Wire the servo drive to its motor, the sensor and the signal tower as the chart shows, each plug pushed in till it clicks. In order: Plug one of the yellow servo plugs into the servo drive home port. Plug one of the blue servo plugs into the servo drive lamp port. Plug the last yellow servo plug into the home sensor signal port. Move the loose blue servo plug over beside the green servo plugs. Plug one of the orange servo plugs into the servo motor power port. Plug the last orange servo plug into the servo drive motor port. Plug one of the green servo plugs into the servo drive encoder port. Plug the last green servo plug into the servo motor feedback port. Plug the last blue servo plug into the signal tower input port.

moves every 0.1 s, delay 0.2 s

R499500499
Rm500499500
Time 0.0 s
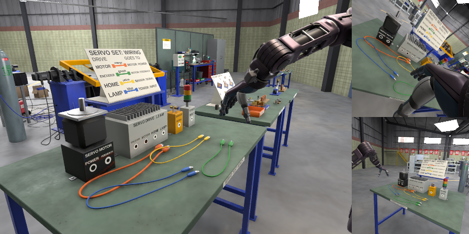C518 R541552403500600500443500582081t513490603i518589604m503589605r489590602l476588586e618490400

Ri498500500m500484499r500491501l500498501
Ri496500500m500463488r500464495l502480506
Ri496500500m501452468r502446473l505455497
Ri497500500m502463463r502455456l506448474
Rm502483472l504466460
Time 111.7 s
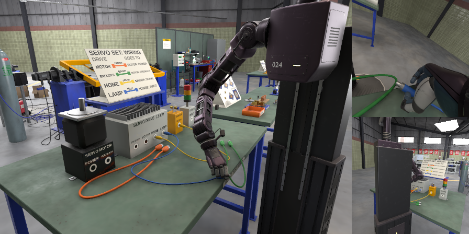C518 R542621429522597505522500402014t514521591i514558592m505536563r492534556l482533551e539545505

hold
Rl500500499
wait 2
Rt501505500i501495500
hold
Ri500494500
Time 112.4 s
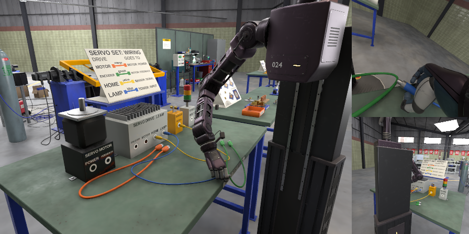C518 R542622429522597505522500402014t514521591i514558592m505536563r492534556l482533550e539546504

Ri500494500
Rt500501500i501494500
Rt499499499i500499499
Rt500502497i501496497m500500499r500500499
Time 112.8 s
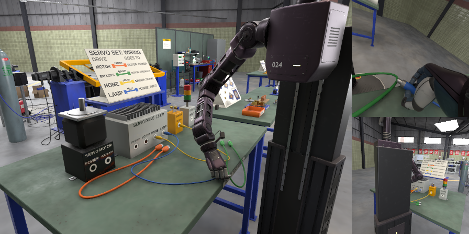C518 R542622429522597505522500402006t515525591i515552592m505536563r492534556l482533550e539546504

Rt500507496i501493495m500500497r500500497l501500498
Rt501510495i502491494
Ri501492496m500500497
R501496499t501510496i502490495m500500497r500500498l501500498
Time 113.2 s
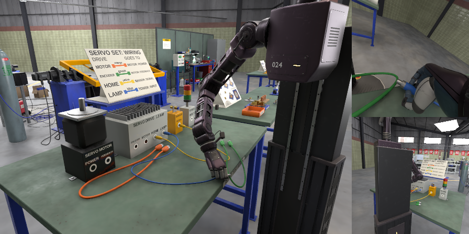C518 R542622429522597505522500402005t515525590i515549591m505536562r492534555l482533549e539546504

R501490499i502490496r500500498
R500482500m500500497r500500498l500500498
R500476500t501510496r500500498l500500498
R500475500
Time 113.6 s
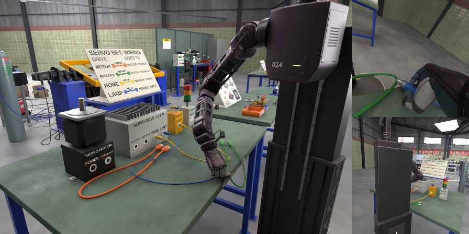C518 R542621429522597505522500402004t515526590i516549591m505537558r492534552l483533547e539545504

R501478499i501490494m500500498r500500498l500501498
R501485499
R501492499
Rt502511495m500501498r500501498l500501499
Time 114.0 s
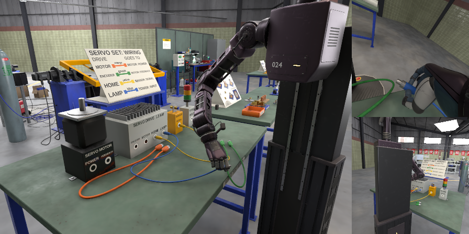C518 R542611429522597505522500402004t515526590i517549592m505537555r492534550l482533544e536541508

hold
hold
hold
hold
